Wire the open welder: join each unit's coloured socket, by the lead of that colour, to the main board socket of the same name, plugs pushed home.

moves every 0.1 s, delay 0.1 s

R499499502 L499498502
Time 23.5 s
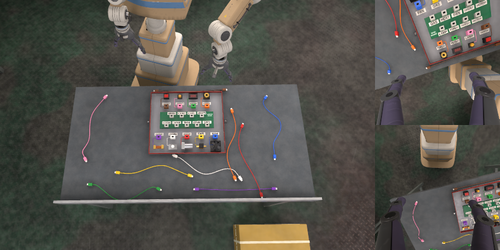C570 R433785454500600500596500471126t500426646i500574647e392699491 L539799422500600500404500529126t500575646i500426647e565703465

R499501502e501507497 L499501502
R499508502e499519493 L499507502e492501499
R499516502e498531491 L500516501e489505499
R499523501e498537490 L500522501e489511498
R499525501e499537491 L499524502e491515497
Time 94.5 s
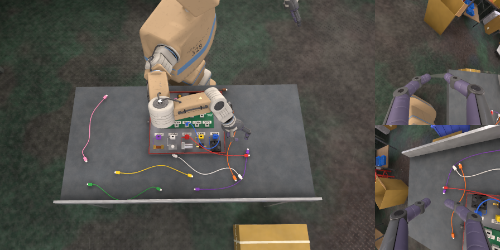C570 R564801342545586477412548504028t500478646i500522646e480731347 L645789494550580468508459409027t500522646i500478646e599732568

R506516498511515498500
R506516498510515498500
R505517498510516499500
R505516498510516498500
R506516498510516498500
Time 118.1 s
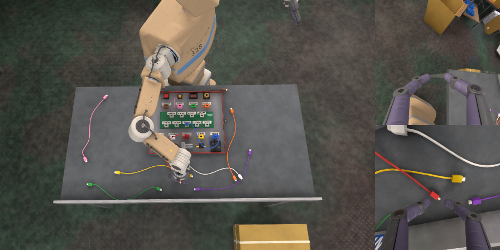C570 R492849302496599485596500471027t500478646i500521646e455759341 L645789494550580468508459409027t500522646i500478646e599733568

R500479501
hold
hold
hold
R498499503498492500500
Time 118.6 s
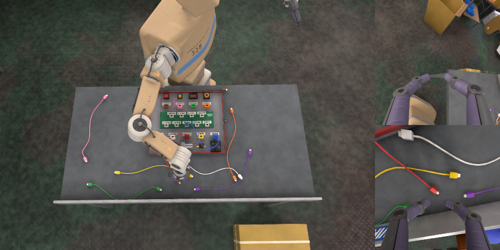C570 R492843302496599485596500471027t500478646i500521646e454758341 L645789494550580468508459409027t500522646i500478646e599733568

R497500504495485500500
R496501504494483499500
R496501503494482499500
R496501503494482500500
R497501503494483500500
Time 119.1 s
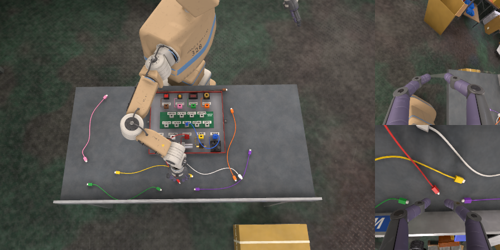C570 R491844303502597475600498501027t500478646i500521646e445761344 L645788494550580468508459409027t500522646i500478646e599733568

R497501503495483499500
R496500504495482499500
R496500504494482499500
R496501503494483499500
R496501503494482499500
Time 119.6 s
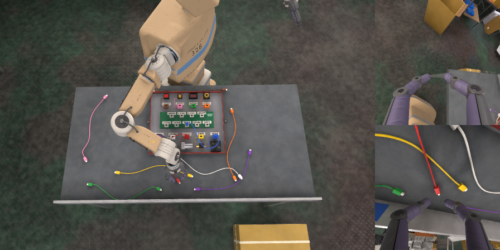C570 R489845304513594468594499533027t500478646i500521646e434764349 L645789494550580468508459409027t500522646i500478646e599733568

R497503503495484499500
R498515502497490500500
R499526502t500505500i500496500
R499522501
R499511501i500496500
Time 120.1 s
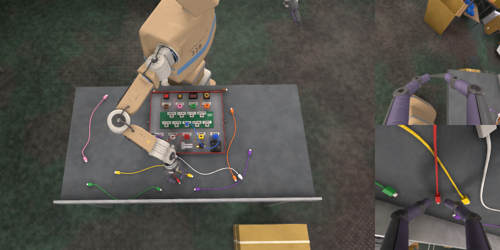C570 R489854305518592466588501548021t500481646i500519646e432765351 L645789494550580468508459409027t500522646i500478646e599733568

R500502501t500505500i500496500
R500500501t500505500i500496500
Ri500496500
Rt500505500i500495500
Rt500506499i500495500
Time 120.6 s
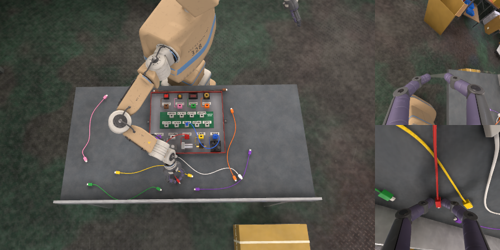C570 R489855305518592466588501548012t500485647i500514646e432765351 L645789494550580468508459409027t500522646i500478646e599733568

Ri500495500
Rt500504499i500498500
R500500502t500511495i500486493
R500498502501500499500t500521489i500472484
R501488503504501497500t500528484i500463475
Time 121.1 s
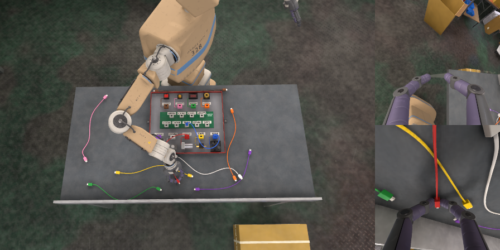C570 R489855305518592466588500548006t500488646i500510646e432765351 L645789494550580468508459409027t500522646i500478646e599733568

R502478505507502496500t500524487i500467479
R502479507512504494500t500517492i500474486
R503488509515505492500t500516493i500475487
R505494510517505491500t500515493i500476488
R506497510517504490500t500511496i500482492
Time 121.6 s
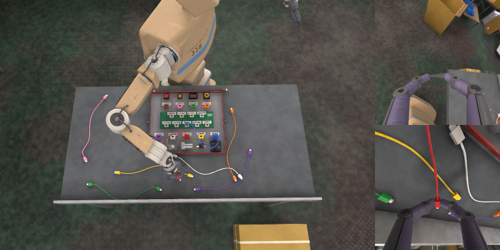C570 R491848309528595486590479539005t500489646i500510646e431765351 L645789494550580468508459409027t500522646i500478646e599733568

R504499510517504491500t500511495
R503499510517505491500
R503498510517505491500
R503497511517505491500
R503496511517504492500
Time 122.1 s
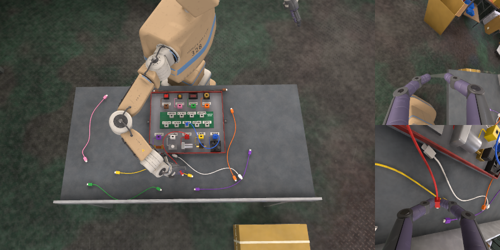C570 R493848315544589512587455520006t500488646i500511646e435764349 L645789494550580468508459409027t500522646i500478646e599733568

R503496511517504492500
R502495512518504492500
R501493511517504493500
R500492511518503493500
R500491512518503493500
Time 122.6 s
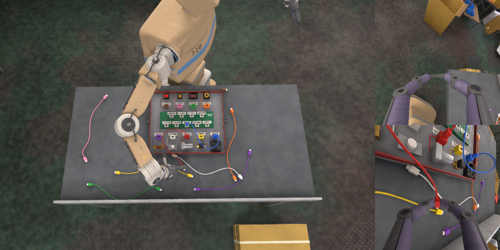C570 R495845320556575536580441497006t500488646i500511646e442764346 L645788494550580468508459409027t500522646i500478646e599733568

R499489512519502493500
R498487512519502494500
R497484512519502494500t500513494i500480490
R495482514519501494500t500516492i500476487
R494480514519501495500t500518491i500473485
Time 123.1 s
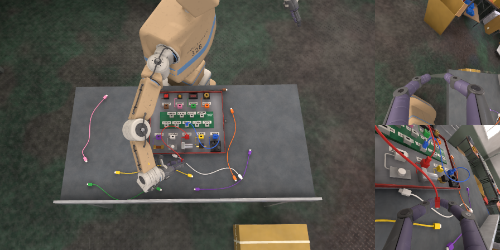C570 R494838327565552555573438472005t500489646i500511646e451767342 L645789494550580468508459409027t500522646i500478646e599733568

R493477514519501495500t500520489i500470481e505505500
R492476514519500496500t500523488i500466479e498502501
R492475515520500497500t500525486i500464476e494501502
R493475516520500498500t500522488i500467479e490500503
R496476517519500500500t500517492i500474486e489497503
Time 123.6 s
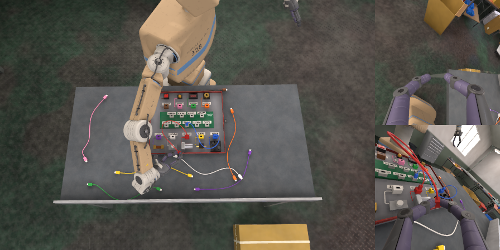C570 R490827333568528568570446452004t500489645i500510646e451768343 L645788494550580468508459409027t500522646i500478646e599732568

R506485516517501505500t500510496i500482492e491497503
R516494514514502510500e494497502
R520502510510503512500
R519505507506502512500
R511503504502501507500
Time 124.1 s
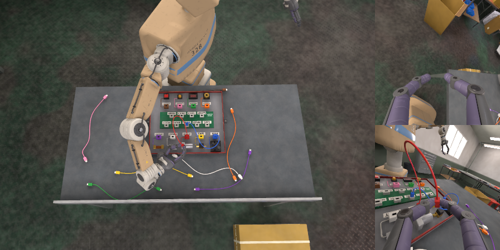C570 R497824340567520571574473439006t500488646i500510646e448767343 L645789494550580468508459409027t500522646i500478646e599732568

R504500502i500482491
hold
R499498501500500500500
hold
hold
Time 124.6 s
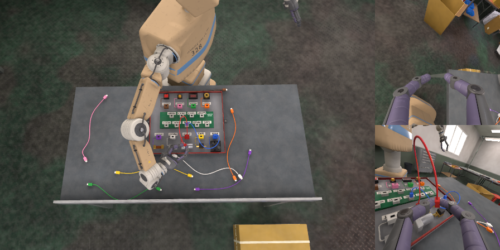C570 R498825340567522571574474438006t500488646i500510646e448767343 L645788494550580468508459409027t500522646i500478646e599732568

hold
B501503494
B503508483
B506514470
B508519458
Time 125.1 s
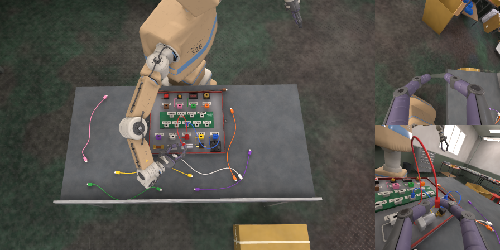C570 R494825342570522568571474435006t500488646i500510646e445766348 L648788489549580466504459409027t500522646i500478646e606733565

B510523448
B512528439
B514531432
B515533427
B516534424
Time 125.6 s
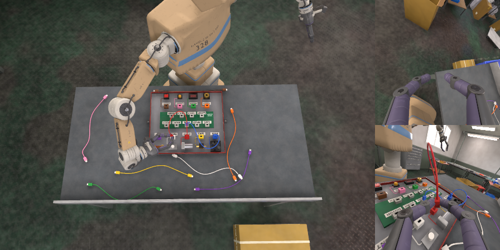C570 R479824354582522552557474422006t500488646i500510646e433766367 L660789467541580457485459410027t500522646i500478646e631733552

B516535422
B516535421
B515533427
B514531432
B512528439
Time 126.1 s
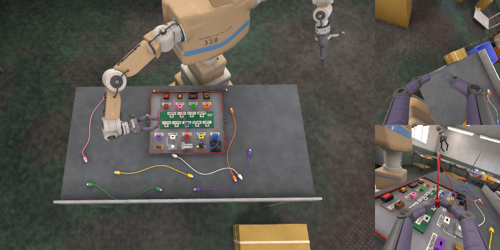C570 R462824377594522525530474408006t500488646i500510646e422767407 L668789430526580447459459419027t500522646i500478646e669732517

B510524447
B508519459
B506514470
B504508481
hold
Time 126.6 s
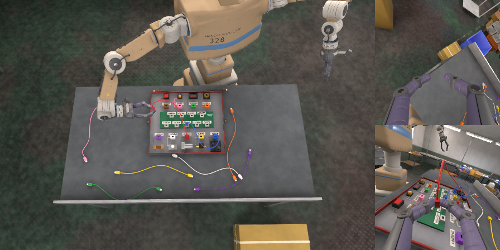C570 R457824390597522511517474405006t500488646i500510646e421767425 L668789413518580443447459425027t500522646i500478646e681732498

hold
hold
hold
hold
R507502496503502503500
